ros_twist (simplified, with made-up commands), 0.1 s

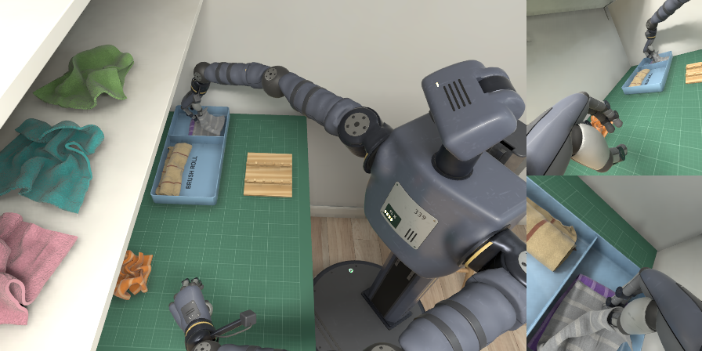R 293 -847 839, -25 10 -96, 77 -58 -26, 0, tips 14 39 125, 25 49 125, 8 51 126, -10 43 56, -22 41 51. L 586 -133 966, -23 -39 -89, -11 92 -38, 24, tips 14 -27 124, 24 -66 125, 7 -66 125, -10 -40 66, -22 -40 59. Base. Camera 630 231 1840, -32 -54 -78, -86 51 0

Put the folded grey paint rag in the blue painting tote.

right_twist: {linear: {x: 0.007, y: -0.002, z: -0.012}, angular: {x: -0.05, y: -0.08, z: -0.04}}
right_gripper: {position: 0.000}
right_thumb: {thumb_x: 0.000, thumb_y: 0.000, thumb_z: 0.000}
right_index: {index_x: 0.000, index_y: 0.000, index_z: 0.000}
right_middle: {middle_x: 0.000, middle_y: 0.000, middle_z: 0.000}
right_ring: {ring_x: 0.000, ring_y: 0.000, ring_z: 0.000}
right_little: {little_x: 0.000, little_y: 0.000, little_z: 0.000}
left_twist: {linear: {x: 0.000, y: 0.000, z: 0.000}, angular: {x: 0.00, y: 0.00, z: 0.00}}
left_gripper: {position: 0.024}
left_thumb: {thumb_x: 0.000, thumb_y: 0.000, thumb_z: 0.000}
left_index: {index_x: 0.000, index_y: 0.000, index_z: 0.000}
left_middle: {middle_x: 0.000, middle_y: 0.000, middle_z: 0.000}
left_ring: {ring_x: 0.000, ring_y: 0.000, ring_z: 0.000}
left_little: {little_x: 0.000, little_y: 0.000, little_z: 0.000}
cmd_vel: {linear: {x: 0.000, y: 0.000}, angular: {z: 0.00}}
